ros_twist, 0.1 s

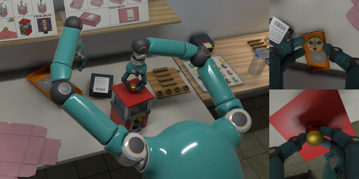R 430 89 263, 0 0 -100, -30 -95 0, 20, tips 0 -20 145, 12 18 146, -12 18 146. L 577 324 292, 0 0 -100, -21 98 0, 31, tips 0 25 145, 12 -24 147, -12 -24 146. Base. Camera -531 587 1318, 63 -33 -70, -36 -93 12

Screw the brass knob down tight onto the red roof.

right_twist: {linear: {x: -0.002, y: -0.002, z: -0.019}, angular: {x: 0.00, y: 0.00, z: 0.00}}
right_gripper: {position: 0.005}
right_thumb: {thumb_x: 0.000, thumb_y: 0.000, thumb_z: 0.000}
right_index: {index_x: 0.000, index_y: 0.000, index_z: 0.000}
right_middle: {middle_x: 0.000, middle_y: 0.000, middle_z: 0.000}
left_twist: {linear: {x: 0.000, y: 0.000, z: 0.000}, angular: {x: 0.00, y: 0.00, z: 0.00}}
left_gripper: {position: 0.031}
left_thumb: {thumb_x: 0.000, thumb_y: 0.000, thumb_z: 0.000}
left_index: {index_x: 0.000, index_y: 0.000, index_z: 0.000}
left_middle: {middle_x: 0.000, middle_y: 0.000, middle_z: 0.000}
cmd_vel: {linear: {x: 0.000, y: 0.000}, angular: {z: 0.00}}
